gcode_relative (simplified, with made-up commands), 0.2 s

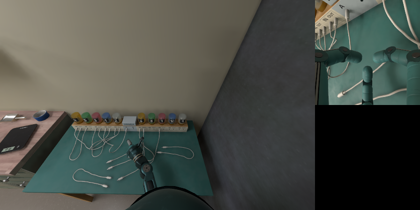R 410 310 59, 54 57 -62, -26 -59 -77, 22, tips 0 -19 137, 17 10 136, -17 10 136. Base. Head 17 43. Camera 109 24 801, 70 22 -68, 30 -96 0

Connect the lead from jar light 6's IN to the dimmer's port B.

G91 G1 X-23.5 Y-0.5 Z-1.2 A-0.7 B0.3 C8.2 S22.1
